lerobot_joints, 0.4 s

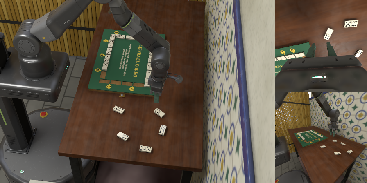R joints -1 55 78 0 47 8, 616 -58 78, 0 0 -100, -12 -99 0, 38. Torso joints 480. Base. Camera 659 -1175 1373, -8 66 -75, 99 13 1
{"j1.pos": -0.7, "j2.pos": 55.5, "j3.pos": 77.7, "j4.pos": 0.2, "j5.pos": 46.8, "j6.pos": 7.7, "grip.pos": 35, "t1.pos": 480.0, "forward.pos": 0.0, "left.pos": 0.0, "turn_left.pos": 0.0}

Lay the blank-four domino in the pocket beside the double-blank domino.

{"j1.pos": 2.6, "j2.pos": 60.3, "j3.pos": 73.7, "j4.pos": 0.3, "j5.pos": 45.9, "j6.pos": 30.2, "grip.pos": 35, "t1.pos": 480.0, "forward.pos": 0.0, "left.pos": 0.0, "turn_left.pos": 0.0}
